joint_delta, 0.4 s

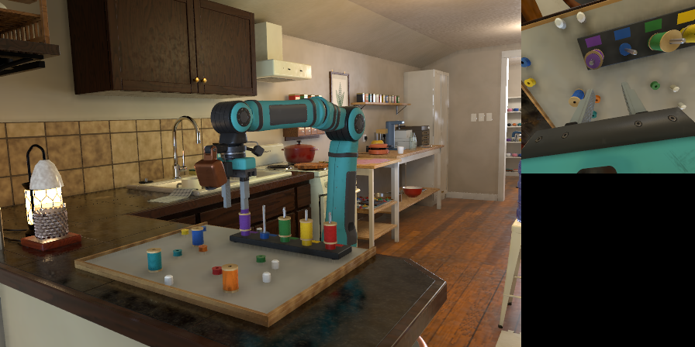R joints -18 -11 103 1 89 -5, 505 169 127, -1 0 -100, -39 92 1, 48. Camera 1010 1173 337, -50 -86 -12, -86 51 -4

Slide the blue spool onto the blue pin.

R587549494496457411500
